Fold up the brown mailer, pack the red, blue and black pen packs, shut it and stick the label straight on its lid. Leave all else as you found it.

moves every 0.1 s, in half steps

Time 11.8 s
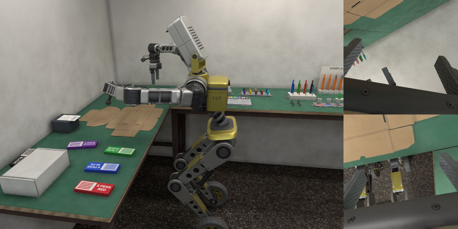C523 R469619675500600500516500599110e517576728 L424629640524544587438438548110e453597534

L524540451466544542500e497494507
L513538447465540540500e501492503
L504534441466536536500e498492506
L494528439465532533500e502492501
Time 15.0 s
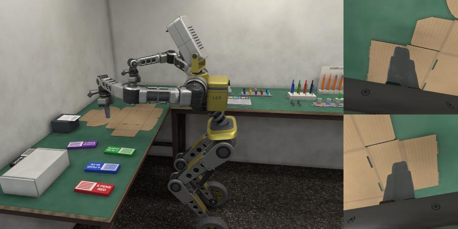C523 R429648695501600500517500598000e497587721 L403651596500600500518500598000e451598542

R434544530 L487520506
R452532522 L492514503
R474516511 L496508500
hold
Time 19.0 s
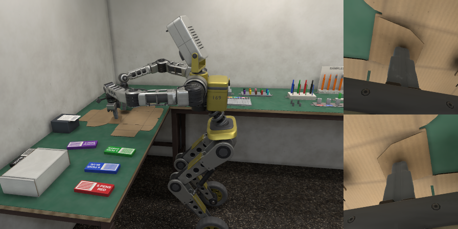C523 R414668666497598481522519596000e480599707 L407667631504598519513481597000e450610563

R499536497513496501500 L499536502488504504500
R501506503 L501506498
R504472517496500499500 L498470484503500499500
R508430533494502500500e523464529 L498428467505498498500
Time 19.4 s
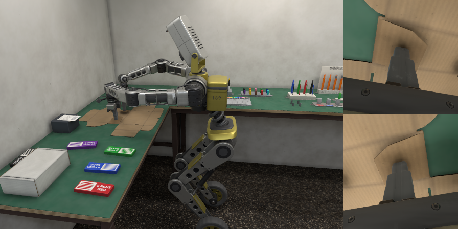C523 R414665668497599483521517596000e480599706 L407665629503599517514483598000e450609564

R517404548497500501500 L503406449503500499500
R531412558505498498500 L509414435496502500500
R543432571512496498500 L517432421488504502500e505454433
R552450579513496499500 L528450408487504501500e512458421
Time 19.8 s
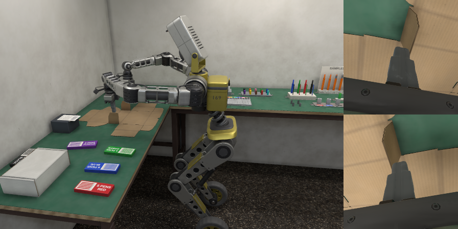C523 R422647681497599488520512597000e489589714 L409648614502599512516488598000e449600550

R564470582512496498500 L536470400487504501500e519472410
R571486582512498498500 L541486398489502500500e521490409
R572494583510498497500 L543494399491502501500e528498408
R573498581508500497500 L545498399491500501500e536498411
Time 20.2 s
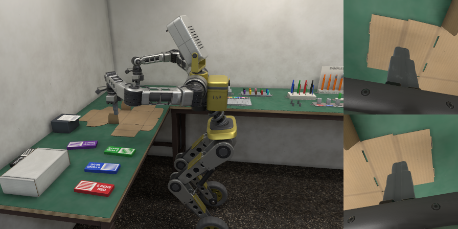C523 R438644699499600495518505598000e504587726 L418644592500600505518495598000e454596530

R571508580508500497500 L542508400491500501500
R565522575507500499500 L537524407494500500500
R543556558505500498500 L526558429494500498500
R524584537 L513586456496500499500
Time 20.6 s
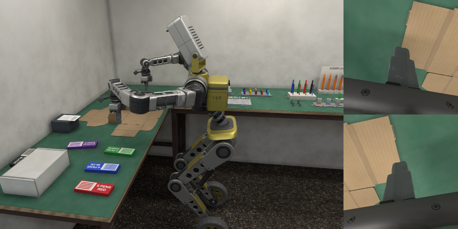C523 R450653713500600500518501598000e518592734 L424653574500600500518500598000e462599514

R509582521 L501582477
R504560510e499512502 L498558488
R500530504 L500530496
R499508502 L501510498
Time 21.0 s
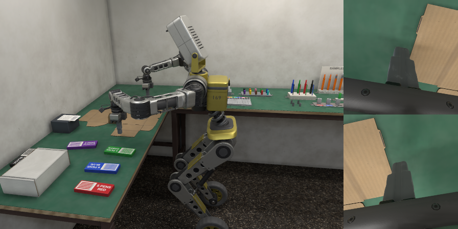C523 R451664715500600500518500598000e519596735 L424664572500600500518500598000e463604511

R500500500
L500500500
R501504498 L499504502
R500524494 L500524504
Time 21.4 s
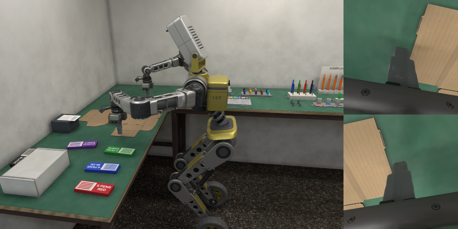C523 R451664715500600500518500598000e519596735 L424665572500600500518500598000e463604511

R502544490 L503544508500502500500
R501540487 L502538512
R501522487 L501522513
R499508487 L502508516
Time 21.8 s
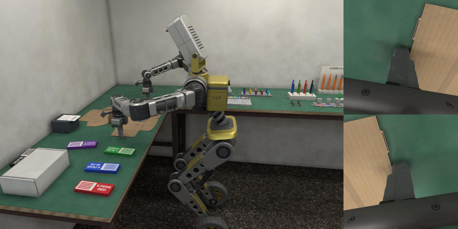C523 R451671713500600500518500598000e517598735 L425671574500600500519500598000e462607513

R497502486 L503502514
R498498488500500500500 L502498512
R498494488 L503494510
R498484488493500501500 L502484512509500499500
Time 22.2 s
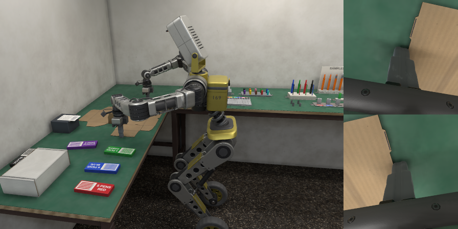C523 R451671712500600501519499598000e517598734 L425671575500600499518501598000e462607514

R496474488486500503500 L503474514516500498500
R496466483477502504500 L503466519523498496500
R496462479473504504500 L504462523527496496500
R495460470471506503500 L505460530528494494500
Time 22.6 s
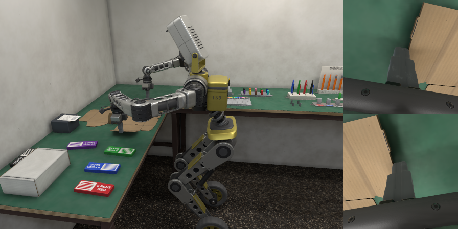C523 R450663710497599486521514597000e520598736 L425663577502599514515486598000e464607510

R494462461471508503500 L509462538526492493500e506492490
R493468452475508503500 L510466549525492493500
R492476445478508500500 L510474556522494494500
R491488441481506499500 L511488558517496494500
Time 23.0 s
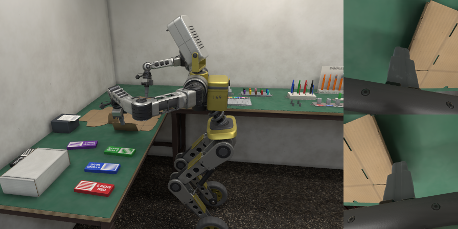C523 R449655701494595471526530592000e522597736 L427655585505595530509470595000e465605509

R492498445487504499500 L511498554513496494500
L507508531504498495500
R499514502501500496500 L503514499496500499500
R506516539509496499500 L493518463490502503500
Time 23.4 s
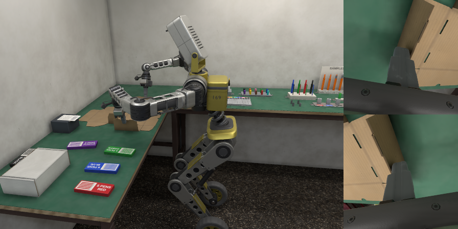C523 R448656698495595469527531591000e520597736 L428656589506595531508469595000e463606511

R511522565515494500500e516496504 L489522435485506505500
R510526571520492499500 L487526430481508505500
R512518561522492498500 L494518439478508506500e512490486
R536496529520494497500 L524494460481508505500e514482486
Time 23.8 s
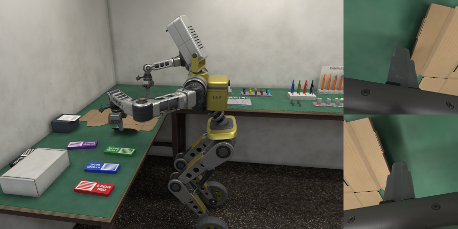C523 R452660711497598483522517596000e522597736 L427660575503599517514483597000e466606508

R559474498518494499500 L556474484483506504500e514476486
R571474474513496499500 L575476502486504503500
R570488459511498500500 L580488515489502500500
R569496452509498499500 L582496522491502501500
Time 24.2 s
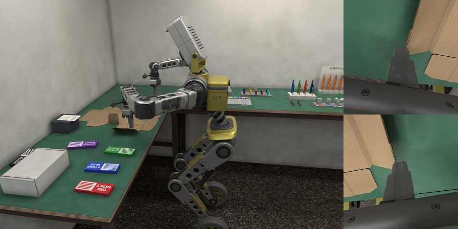C523 R467656704498600493519507598000e532598738 L443656576501600507517493598000e469602505

R568502449508498497500 L579502527493502501500
R552518445508500497500 L567518537493500501500
R530532441508500497500 L549532545492500499500
R512536449505500498500 L528536543494500500500
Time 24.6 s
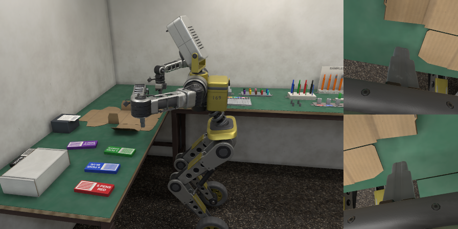C523 R476661692500600499518501598000e533599739 L456661584500600501518499598000e464602510

R501530464503500499500 L510530534496500500500
R499516480 L503516519
hold
L500500500
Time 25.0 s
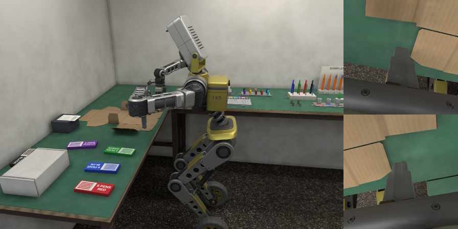C523 R476664689500600500519500598000e528598738 L457664587500600500518500598000e461604516

hold
hold
hold
R495528496e488494497 L499528504
R493552491e476500495 L496552509
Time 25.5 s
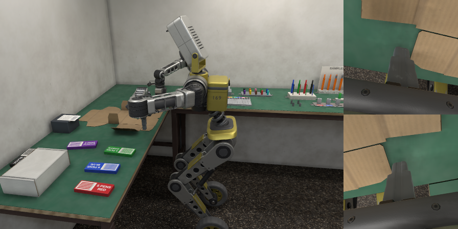C523 R475668688500600500519500598000e527598737 L457668588500600500518500598000e460605516

R495542491 L498542510
R499520493 L501518509
R498506488 L502506512
R497504481500500500500 L502504516
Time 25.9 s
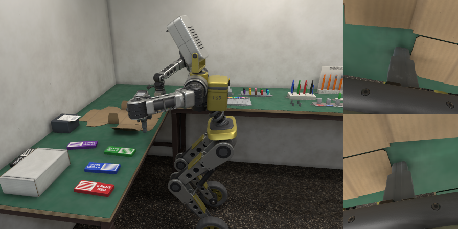C523 R475671686500600500519500598000e523598737 L456671590500600499518501598000e459608518

R498502484 L501502518
R497502490 L502502512
R499500491 L502500512
R499496491 L502496512
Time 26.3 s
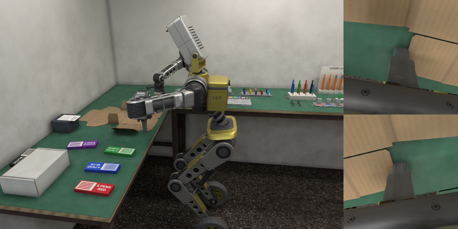C523 R474671686500600502519498598000e521598736 L456671590500600498518502598000e458608520

R499486491491498501500 L502486512510502497500
R498472488484500502500 L502472512516502498500
R497458481481502505500 L503458519520500497500
R496452473479502504500e518500503 L506450528520496497500e510480485
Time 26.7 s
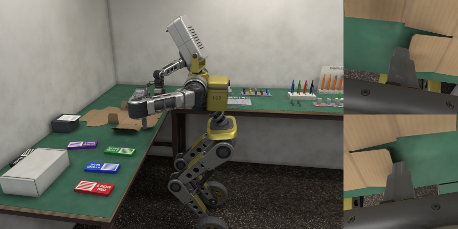C523 R474664684498600493520507598000e526598737 L457664592501600507518493598000e460606517

R495452459480502503500e506490500 L507450542521496496500
R495464459482504501500 L507464542519496497500
R501508503 L501510498
R509548553493502501500 L491548447505498498500
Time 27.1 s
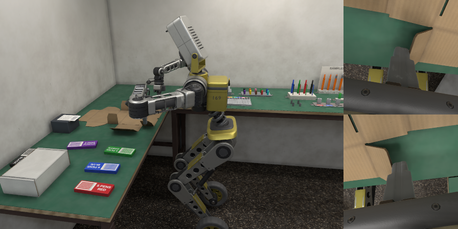C523 R474662682497599483521517596000e528597738 L457662594503599517515483597000e461605515

R511558548491504501500 L495558453508498497500
R503548514488506502500 L499548487512496496500
R497528490482506501500 L500526511519492497500
R497502480476508501500 L503504520524490494500
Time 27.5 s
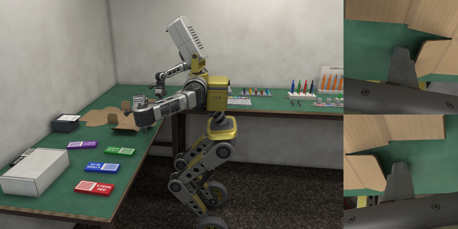C523 R474670685495596472525528593000e536603739 L457670591505596528510472595000e468611506

R497476475473510502500 L506478524526490493500
R496458473474510500500 L507458526525490493500e515490484
R494446457487506499500 L509446542
R488444437502500501500 L510444562497502501500
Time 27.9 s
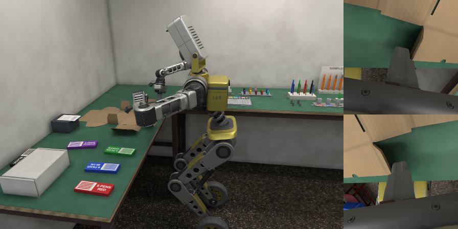C523 R473661677493592461530540587000e538603739 L458661599507591540504460591000e469610505

R485466419515494500500e410456483 L513464581486506503500
R484492412520492499500e382446466 L514490589481508505500
R486522417520492499500 L512522584480508507500
R489546431520492499500 L511546569483506506500
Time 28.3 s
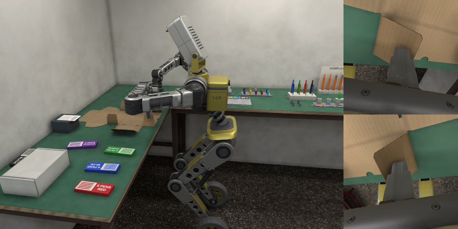C523 R470661659495596474525526593000e515593733 L462661617505596526511474596000e454606528

R493560458520492499500 L507560542481508505500
R496558483520492499500 L502558516481508505500
R499536497 L500534504488504504500
R500506504 L501510498497502501500
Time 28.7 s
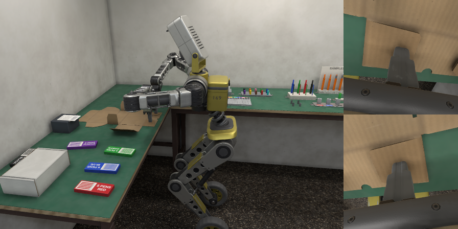C523 R469669655497599484521516596000e500592725 L462669621502599515515484598000e450608542

R503470514492502499500 L499474487508498497500e506486470
R505430530489504500500 L497434471512496496500
R508414544499500502500 L494416455502500501500
R508426555513494499500 L490428444486506503500
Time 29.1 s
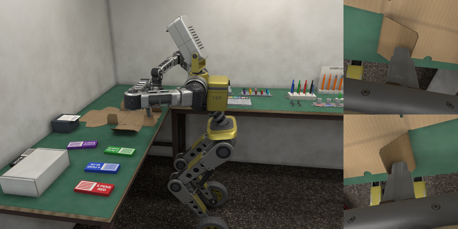C523 R470656662496598483521518596000e511590731 L461656614503598518514482597000e453602533

R507442557521494496500 L488440444477508504500
R503452546523494496540e510468496 L495450448477506504500
R470466505519496501540 L522472468484504502500
R433482463515500506540 L548492489491502501500
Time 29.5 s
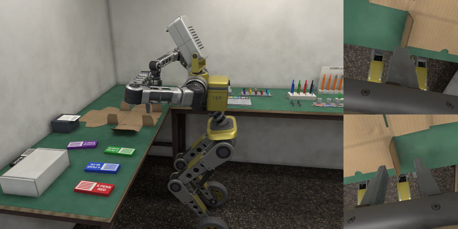C523 R466646667497600497518503598054e511584729 L463647605501600504519496598000e454594531

R418502441510500506540 L559502498493500501500
R415520442506500507540 L559504498e497484523
R416534445503500508526 L549520502496500500500
R419546448501500509500 L535538505
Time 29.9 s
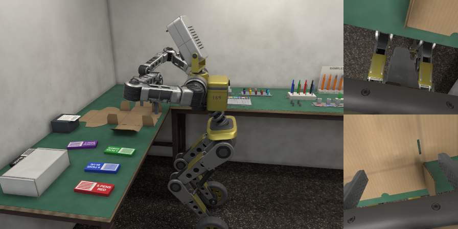C523 R448651655493600502518499598106e493581715 L475650605499600500519500598000e453592535

R435566459e445524448 L515550510
R453578473500500504500 L499554513
R474572485 L487540510
R491560496 L481522505
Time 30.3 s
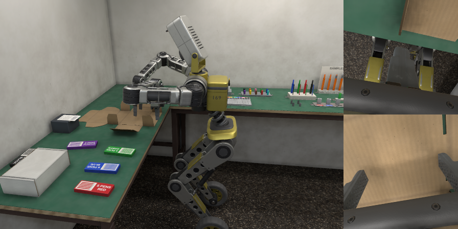C523 R439666650491600503518499598106e482587706 L474660607500600500519500598000e451598539

R499542502 L486508503
R502530501
R500520500
R500520500500500500500
